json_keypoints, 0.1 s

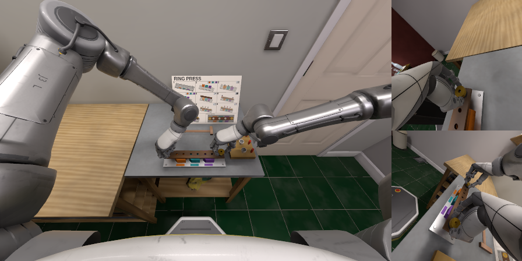R 448 -124 78, 0 0 -100, -1 100 0, 24, tips 15 31 134, 27 70 136, 7 71 136, -11 47 60. L 445 124 78, 0 0 -100, 64 -77 0, 18, tips 16 -33 134, 26 -73 136, 5 -60 133, -11 -46 60. Base. Head 0 50. Camera 131 -4 607, 64 0 -77, 0 -100 0
{"right": {"points": [447.8, -124.2, 198.0, 448.5, -145.5, 77.9, 448.0, -102.0, 78.1], "thumb": [15.3, 30.5, 134.2], "index": [27.0, 69.8, 136.0], "middle": [6.8, 70.6, 135.6], "ring": [-10.7, 46.9, 60.3]}, "left": {"points": [445.2, 124.5, 198.1, 456.6, 109.5, 78.1, 432.6, 138.7, 78.1], "thumb": [15.6, -32.6, 133.8], "index": [25.8, -73.1, 136.2], "middle": [5.0, -60.0, 133.1], "ring": [-10.9, -46.1, 60.4]}, "base": [0.0, 0.0, 0.000], "head": [-0.001, 0.869]}

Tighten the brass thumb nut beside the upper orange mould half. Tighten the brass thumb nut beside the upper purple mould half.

{"right": {"points": [448.8, -123.2, 197.6, 454.7, -144.8, 77.7, 443.5, -102.2, 77.6], "thumb": [15.3, 29.6, 134.2], "index": [26.8, 69.5, 135.9], "middle": [6.9, 69.5, 135.2], "ring": [-10.7, 46.3, 60.4]}, "left": {"points": [447.5, 128.5, 197.9, 462.8, 115.3, 78.0, 433.0, 140.9, 77.8], "thumb": [15.7, -32.0, 133.8], "index": [25.8, -73.7, 136.1], "middle": [5.0, -62.0, 133.1], "ring": [-10.9, -45.6, 60.6]}, "base": [-0.1, -0.2, 0.000]}
